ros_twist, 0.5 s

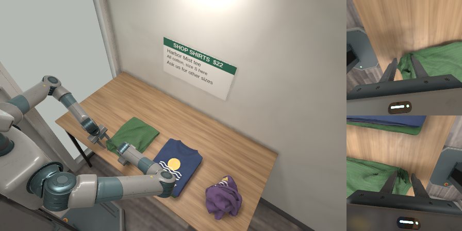R 470 -135 26, 17 14 -98, -98 0 -17, 50. L 469 94 27, 18 -14 -97, 98 -1 18, 50. Base. Camera 89 -698 1319, 53 33 -78, 57 -82 4

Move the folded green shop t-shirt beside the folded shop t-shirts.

right_twist: {linear: {x: 0.008, y: 0.000, z: -0.007}, angular: {x: 0.00, y: 0.00, z: 0.00}}
right_gripper: {position: 0.040}
left_twist: {linear: {x: 0.008, y: -0.002, z: -0.008}, angular: {x: 0.00, y: 0.00, z: 0.00}}
left_gripper: {position: 0.039}
cmd_vel: {linear: {x: 0.000, y: 0.000}, angular: {z: 0.000}}
